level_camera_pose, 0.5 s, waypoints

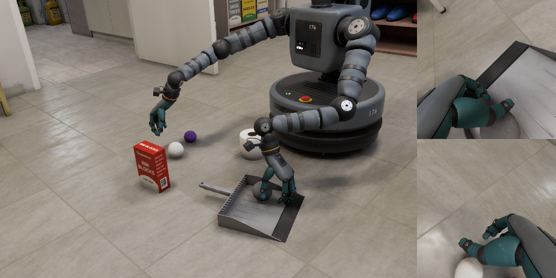R -234 650 1369, 11 96 -24, -85 22 48, 33, tips 58 38 118, 21 77 125, 4 95 125, -12 78 121, -28 67 109. L 149 730 1008, -26 96 6, -74 -24 63, 33, tips 58 -39 117, 21 -77 125, 4 -95 126, -12 -79 122, -27 -67 109. Camera 762, -4 45 89, 100 8 0
R441663592511596476415522548033t500500500i500500500m500500500r500500500l500500500 L537682502474596506426476563033t500500500i500500500m500500500r500500500l500500500

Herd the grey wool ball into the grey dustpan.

Rt500500501r500501500 L542683502474596509432475569034t499499501m498495499l499500500
